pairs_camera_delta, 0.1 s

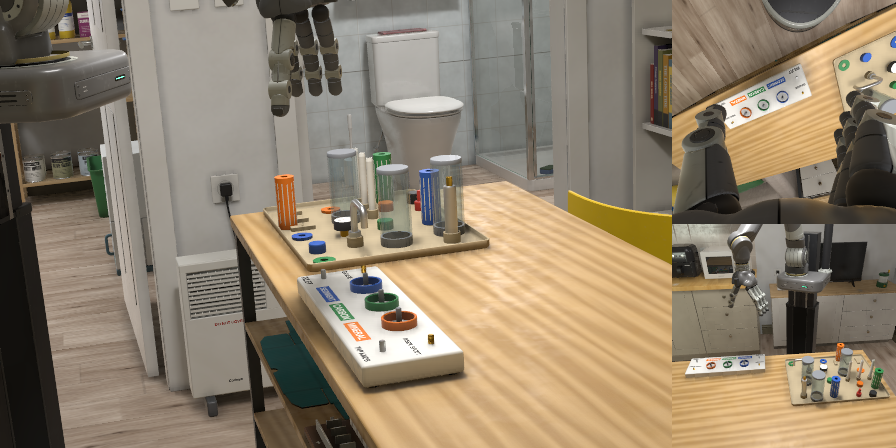R -53 -189 1586, 7 97 25, 24 -26 94, 152, tips 0 -92 176, 30 90 178, 0 90 178, -30 90 178. Base. Camera 534, -7 -97 -25

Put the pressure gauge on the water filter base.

position x=-1 y=+0 z=-1 rotation rx=+0.1 ry=+0.0 rz=-0.1 | base forward=+3 left=+0 turn_left=+1.0
